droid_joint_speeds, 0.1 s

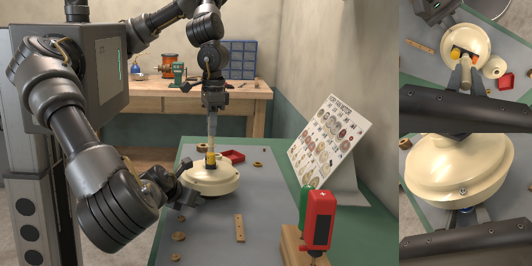R joints 54 43 -113 127 15 -38 -129, 385 -60 30, 44 69 -57, 85 -53 0, 34. L joints 122 -2 -115 110 -55 21 -143, 425 1 228, 0 0 -100, -25 97 0, 18. Torso joints 751. Base. Camera 463 -956 539, -7 95 -32, 100 8 2

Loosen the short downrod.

[-0.03, 0.21, -0.01, 0.17, 0.04, 0.04, -0.12, 0.78, -0.15, 0.07, 0.20, -0.03, -0.27, -0.05, 1.99, 0.92, 0.000, 0.000, 0.000, 0.00]
